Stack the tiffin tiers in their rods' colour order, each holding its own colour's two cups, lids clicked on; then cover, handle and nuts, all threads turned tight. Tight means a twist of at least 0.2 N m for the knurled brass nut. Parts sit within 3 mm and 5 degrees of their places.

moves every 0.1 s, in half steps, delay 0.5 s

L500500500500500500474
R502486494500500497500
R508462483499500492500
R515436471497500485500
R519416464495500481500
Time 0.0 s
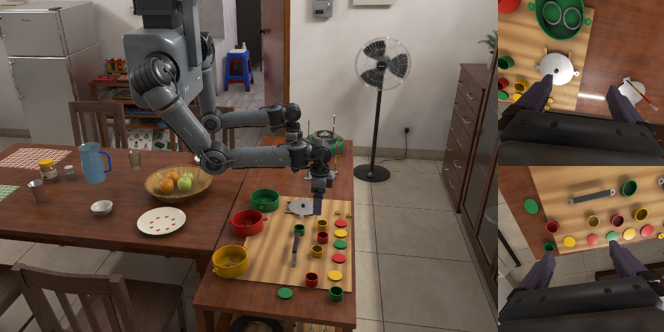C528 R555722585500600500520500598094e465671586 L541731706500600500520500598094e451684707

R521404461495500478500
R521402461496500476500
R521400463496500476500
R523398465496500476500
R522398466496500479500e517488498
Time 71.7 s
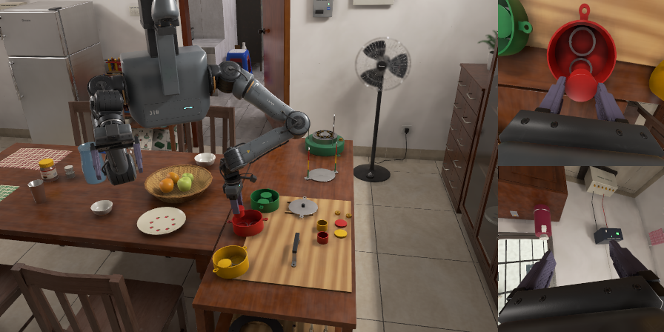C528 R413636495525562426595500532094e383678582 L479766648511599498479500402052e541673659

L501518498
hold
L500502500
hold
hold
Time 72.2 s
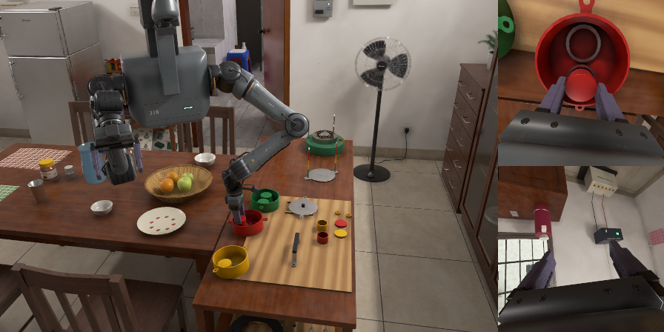C528 R413636495525562426595500532094e383678582 L480778648512599498479500402052e541675662

L500500500
hold
hold
hold
L500500500500500500512
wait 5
L500492500
L496470502
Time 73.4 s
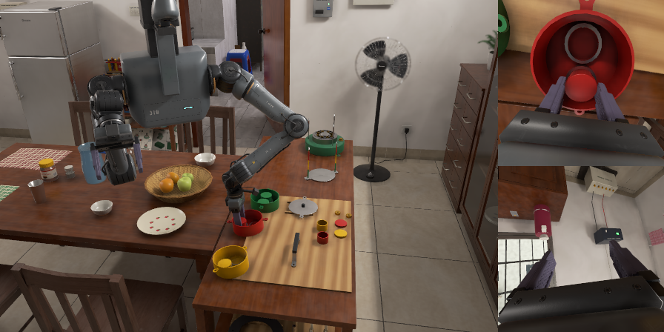C528 R413636495525562426595500532094e383678582 L480781648511599498479500402052e541676663

L494448501
L494438501
L506446499500498500504
L528470497500494500500
L556492491500490500500
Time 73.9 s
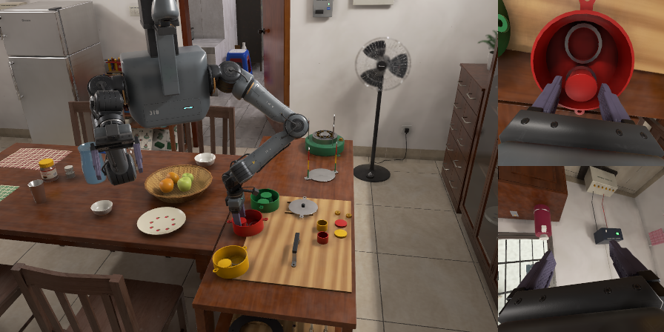C528 R413636495525562426595500532094e383678582 L480780648511599498479500402064e541676663

L581502488500486503500
L598506486500484503500
L605508483500484503500
L603508482499482504500
L602506484499482504500
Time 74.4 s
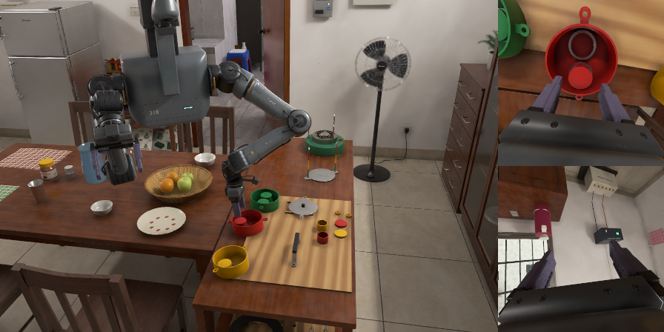C528 R413636495525562426595500532094e383678582 L482767647511599497481500402064e544671663

L604506485498482503500e512458533
L602506484499482502500e510466526
L603506482500482503500e507476521
L604508485499482504500
L603506482499482504500
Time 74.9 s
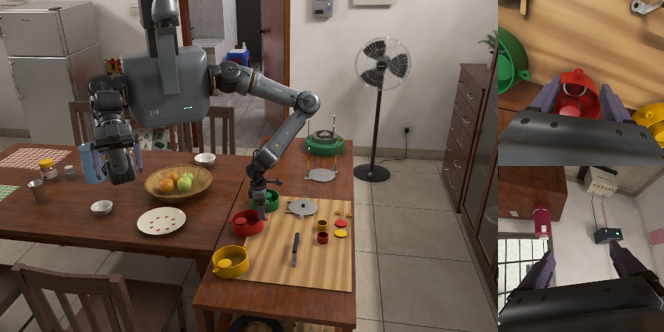C528 R413636495525562426595500532094e383678582 L507769643509600499496500400068e554657680

L602506484500484503500
L603506482499484502500
L603508482499482502500
L603508482500482503500
L602506484500482503500
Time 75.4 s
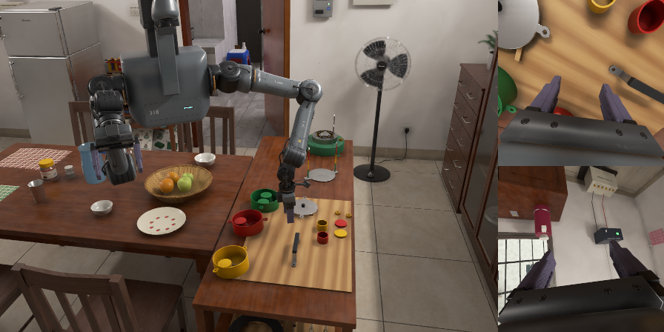C528 R413636495525562426595500532094e383678582 L536770638505600500513499401068e556649687

L599506484499482502500
L594506485499484502500
L577508487499488502500
L550516491500492500500
L524522496500496500500
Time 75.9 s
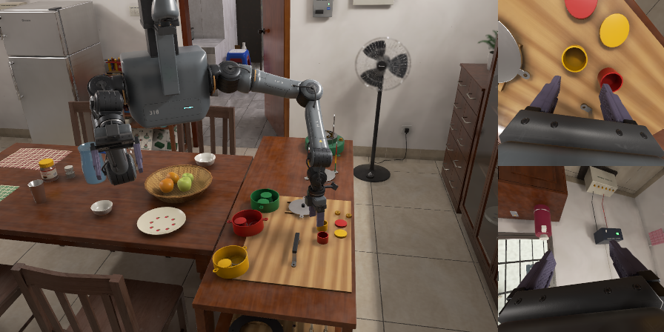C528 R413636495525562426595500532094e383678582 L564772634502600500529500404068e556649685

L506514499
L502504501
hold
hold
L499522502
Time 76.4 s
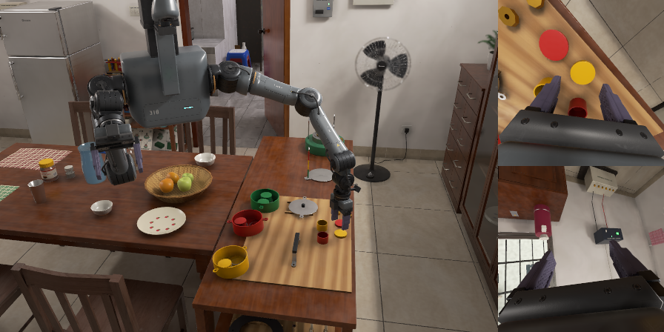C528 R413636495525562426595500532094e383678582 L586775630500600500541500409068e554655675

L500544503
L499546502
L500536500500500500460
L502524501500500500460
L501514498501500498460
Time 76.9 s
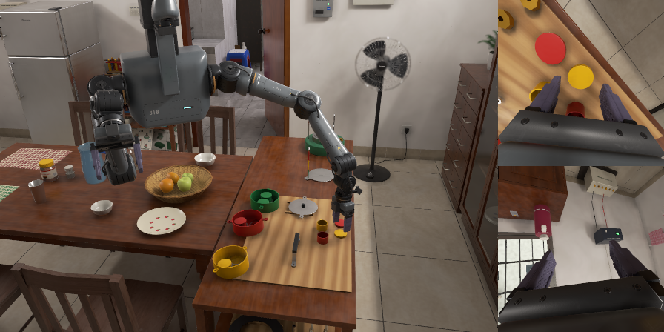C528 R413636495525562426595500532094e383678582 L587777630500600500542500409068e553657673

hold
L500500500500500500460
L502498501500500500490
L500500500500500500490
L498500499500500500490
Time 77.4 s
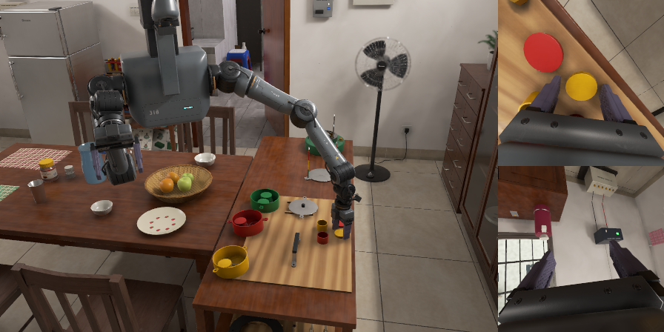C528 R413636495525562426595500532094e383678582 L587787630500600500542500409068e549664668

hold
hold
hold
hold
hold
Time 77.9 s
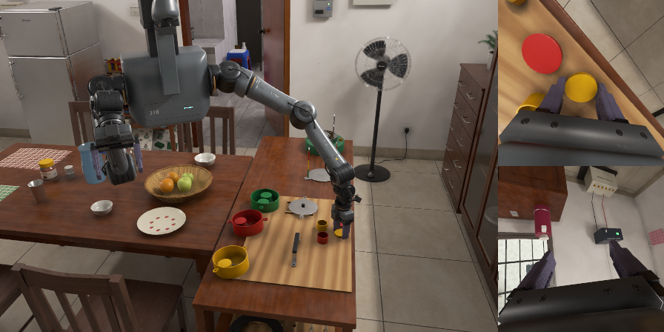C528 R413636495525562426595500532094e383678582 L587787630500600500542500409052e548665667

L500474500e516472515
L496450502e528450532
L480440515500494500500
L456442527499490502500
L435450538499488502500
L427458541502486501500
L437476534502488501500
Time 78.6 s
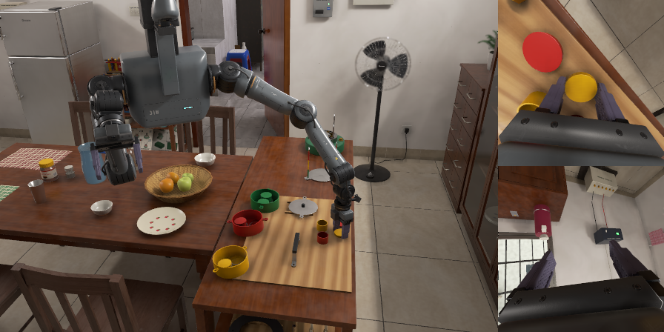C528 R413636495525562426595500532094e383678582 L587785630500600500542500409052e550663668

L456494524500492503500
L479510511499496502500
L493518502
L500514500
L500506500
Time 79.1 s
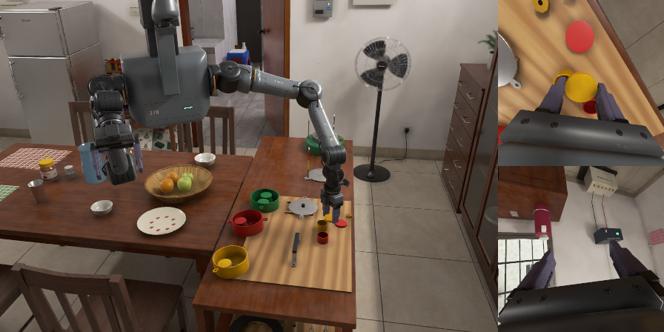C528 R413636495525562426595500532094e383678582 L575770638501600500550500413052e556648687

hold
hold
L500516500
L500532500
L499534502
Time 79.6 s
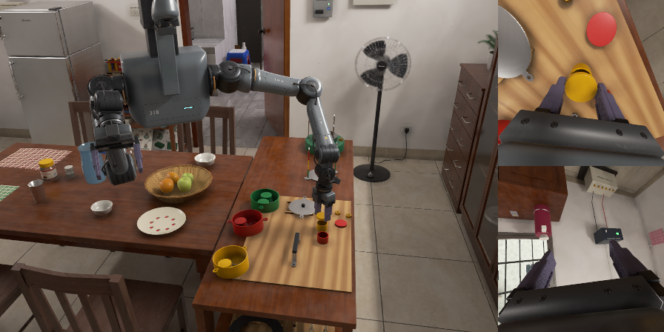C528 R413636495525562426595500532094e383678582 L569772641500600500553500415052e556647690

L499528502
L500522500
L500518500
L500516500
L500518500
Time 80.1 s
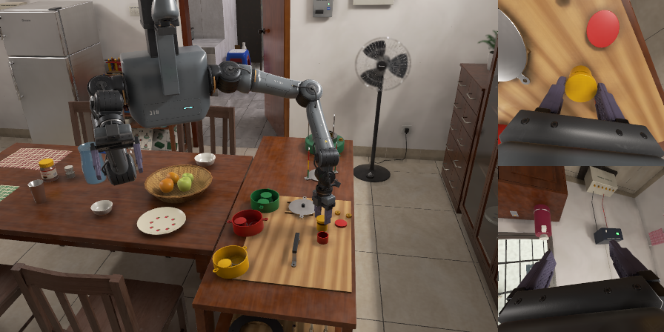C528 R413636495525562426595500532094e383678582 L569777641500600500553500415052e556650688

hold
hold
L499492502
L497464500
L492430494
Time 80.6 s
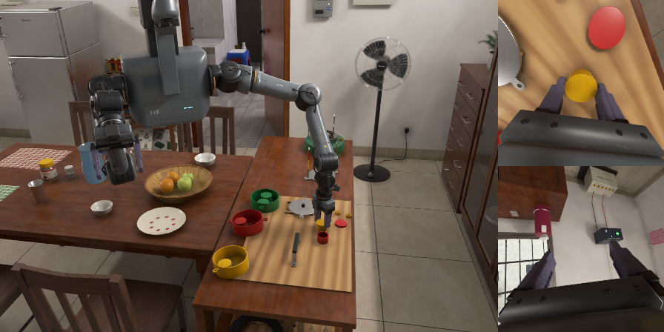C528 R413636495525562426595500532094e383678582 L569781641500600500553500415052e555653686

L481412485
L454426471500496500500
L427454460500494500500
L410480452501492498500e501504473
L407492447500492497500
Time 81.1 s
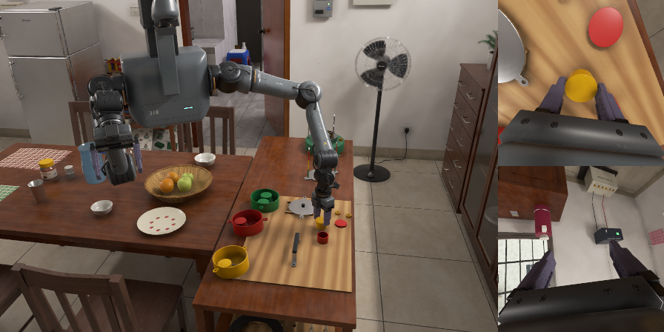C528 R413636495525562426595500532094e383678582 L568776641500600500553500415052e556651688

L408498445500492497500
L408500448498492499500
L407498447498492499500
L406498448500492497500
L407498447500492497500e481532427
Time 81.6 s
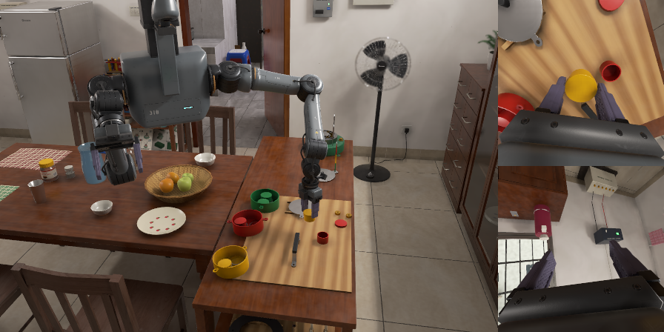C528 R413636495525562426595500532094e383678582 L551762631502600500557499418052e557645690

L408498448500492497500e477530423
L408498448500492497500e469532422
L407500450500492497500e462534422
L407500450500492497500e456534420
L408498448500492497500e450530418
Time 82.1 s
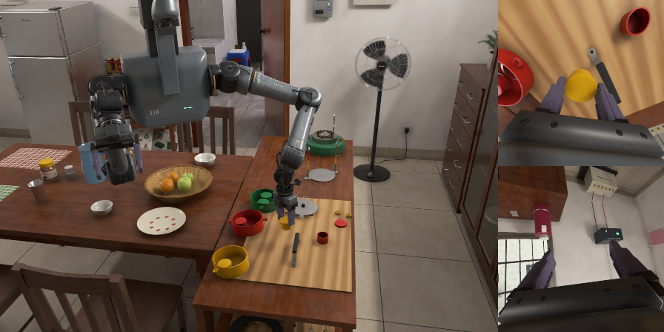C528 R413636495525562426595500532094e383678582 L526761617504600499563497423052e554653675

L407496447498490499500e444518413
L408498448498490499500e439496403
L415498453500492497500e436486406
L427500457500494497500e438482418
L451512472e455490447
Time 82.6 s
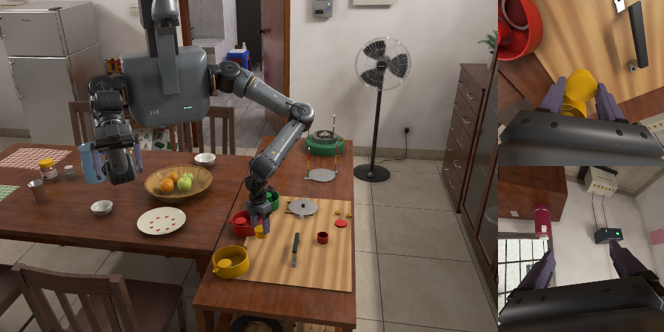C528 R413636495525562426595500532094e383678582 L500761603507600499569494428052e545662654

L478520485498498499500
L492514497
hold
hold
hold
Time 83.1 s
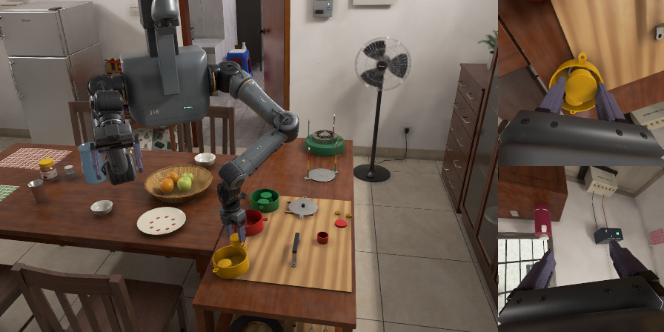C528 R413636495525562426595500532094e383678582 L478761590509600498574492433052e528662629

L504520498
L505540497
L502552497
L502552497
L504544498
L506534499
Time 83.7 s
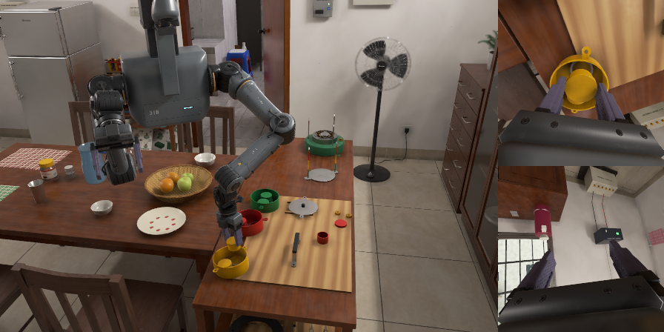C528 R413636495525562426595500532094e383678582 L476764589509600498575492434052e525663626

L503526500
L501518498
L501508498
hold
hold
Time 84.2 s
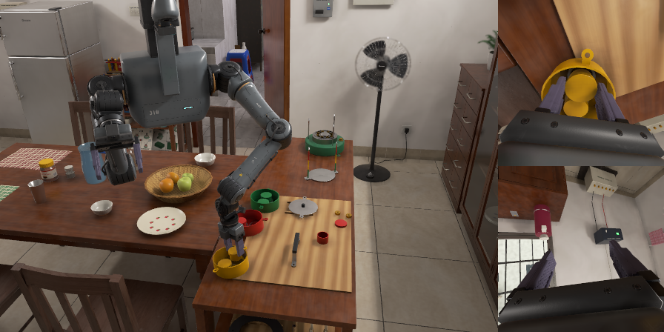C528 R413636495525562426595500532094e383678582 L477776588509600498575492434052e521668627

L500502500500500500512
hold
hold
hold
hold
hold
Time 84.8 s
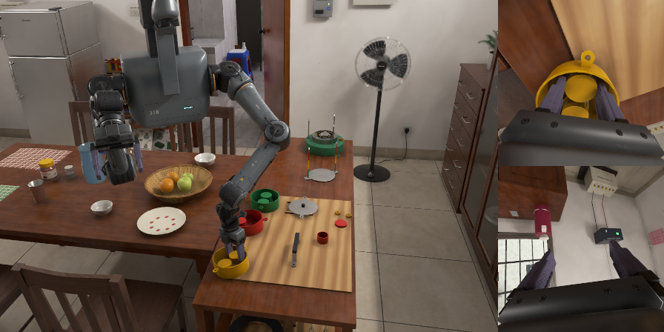C528 R413636495525562426595500532094e383678582 L478780588509600498575492434052e520670628

L499486502
L496460502
L499446502500500500504
L505448504e520470498
L523464516
L550484527500502500500
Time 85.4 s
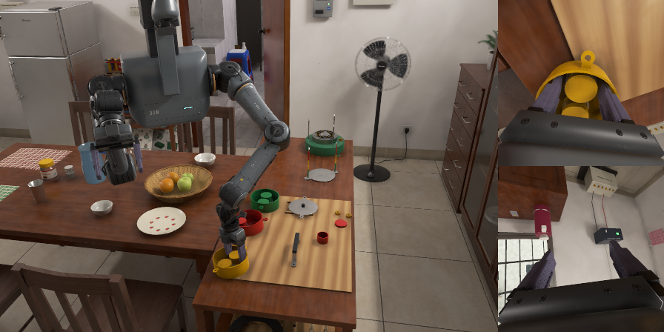C528 R413636495525562426595500532094e383678582 L478780588509600498575492434064e520671628

L577498541502504501500
L591502549500504503500
L597502551500504503500
L596502553e560470573
L596502553500504503500e553468572
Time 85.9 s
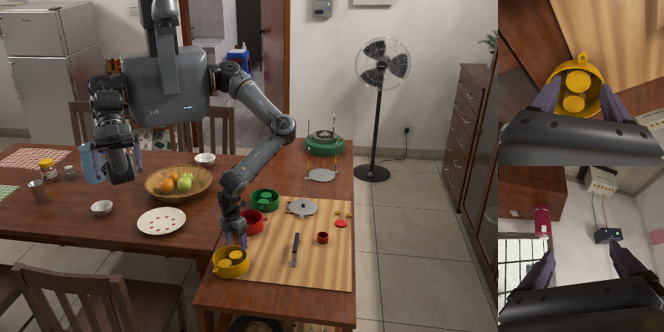C528 R413636495525562426595500532094e383678582 L480768591509600498574492434068e526664629

L596502550500504503500
L599504552502504501500
L596502553502504504500
L597502551500504503500
L597502551502504501500
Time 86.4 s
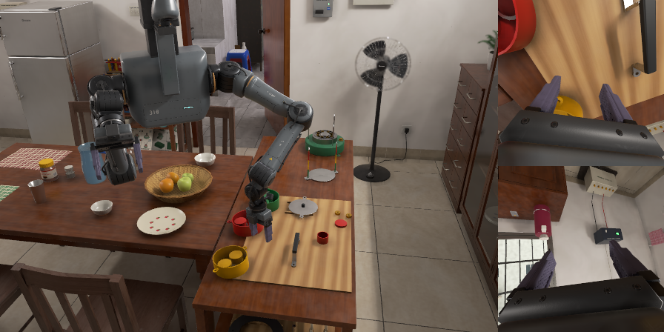C528 R413636495525562426595500532094e383678582 L506769604507600498572493431068e543659647

L597502551502504501500e517472556
L596502550500504503500e513474551
L597502551e510478549
L596502553500504503500
L597500551500504503500
